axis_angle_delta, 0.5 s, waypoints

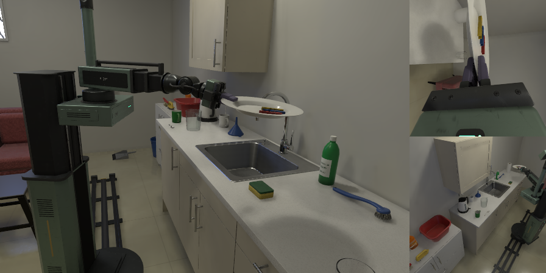R 648 -311 1293, 86 -45 -23, 20 -11 97, 6. Base. Camera 573 -1261 1441, -2 96 -28, 100 3 3

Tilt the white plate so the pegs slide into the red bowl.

position: 0.0 0.1 0.4; rotation: -0.49 -0.87 0.00 1.5; gripper: 0.0
base: -2.2 5.6 0.0
